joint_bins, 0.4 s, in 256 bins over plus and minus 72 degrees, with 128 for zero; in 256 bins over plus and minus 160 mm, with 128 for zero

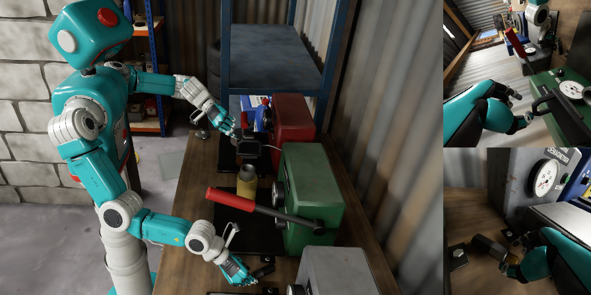R joints 26 20 6 65 6 -40 65, 457 -302 26, 54 30 -79, 49 -87 0, 17, tips 10 12 82, 10 49 83, 4 29 49, -7 26 44, -14 26 39. L joints 74 25 -64 112 37 -59 -14, 406 -42 266, 78 -3 -62, -11 98 -18, 12, tips 10 -15 81, 10 -46 82, 4 -28 48, -7 -27 43, -14 -26 39. Torso joints 439. Camera 399 -758 720, -3 82 -57, 100 4 1

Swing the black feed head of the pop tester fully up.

128 128 128 128 128 128 128 70 128 128 128 128 128 128 128 128 128 128 128 128 128 128 128 125 125 125 112 128 141 120 53 127 138 130 127 119 130 128 128 129 128 128 129 128 128 129 128
